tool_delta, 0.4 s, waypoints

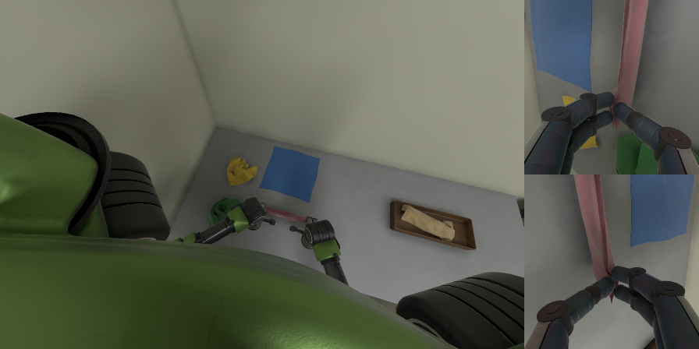R 209 870 151, 18 82 55, 25 -57 78, 0, tips 0 -6 145, 12 8 147, -12 9 147. L -11 870 221, 17 82 54, -25 57 -78, 0, tips 0 10 145, 12 -6 147, -12 -5 147. Base. Head 18 66. Camera 1783, 0 91 41, 100 0 0

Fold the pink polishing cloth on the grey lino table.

R500457502494501500500t500507497i500493497m500494498 L500544501505500500500t500492497i500507497m500506497 B500500500
